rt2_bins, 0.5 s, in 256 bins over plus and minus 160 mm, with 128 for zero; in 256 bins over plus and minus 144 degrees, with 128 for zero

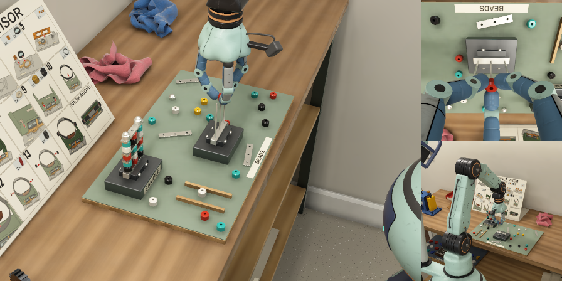R 414 5 137, -1 0 -100, 50 87 -1, 9, tips 0 -12 146, 11 6 146, -12 7 146. Base. Camera 112 955 815, 25 -74 -62, -94 -35 4

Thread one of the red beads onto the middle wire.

0 128 128 101 128 128 128 255 128 128 128 128 128 128 128 128 128 128 128 128
